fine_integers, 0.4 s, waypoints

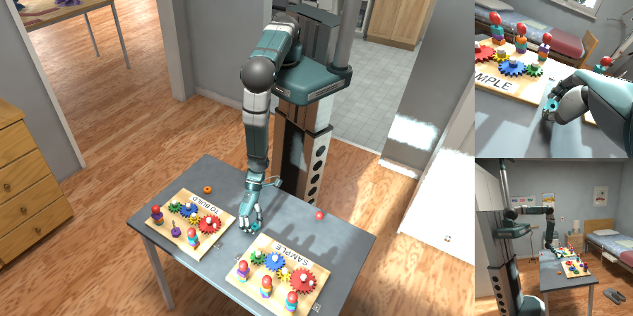R 402 301 32, -7 38 -92, 98 18 0, 25, tips 14 25 124, 22 65 126, 4 65 125. Base. Camera 852 863 1020, -42 -61 -67, -82 57 -2
40218,30125,3232,-18035,-21645,-3598,2520,1443,2514,12437,2151,6547,12575,390,6521,12533,0,0,0

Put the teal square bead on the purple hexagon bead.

44956,27090,7867,-19233,-20743,-3858,1071,1661,4047,12060,2111,5535,12293,395,6076,12349,0,0,1
